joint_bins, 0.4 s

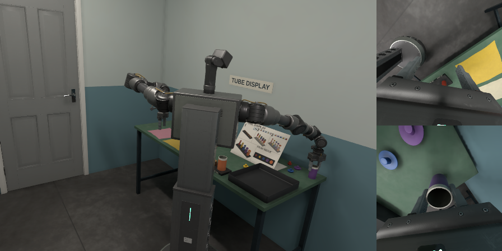R joints 74 46 -139 19 -46 48 -117, 493 -722 867, 0 0 -100, 43 -90 0, 50. L joints 111 59 -119 120 -76 4 59, 431 400 1032, 0 0 -100, 100 1 0, 88. Torso joints 823. Base. Camera -1347 -240 1636, 93 23 -30, 26 -96 7

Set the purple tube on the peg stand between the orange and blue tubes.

150 138 142 147 98 106 105 107 128 128 128 128 128 128 128 205 128 128 128 128
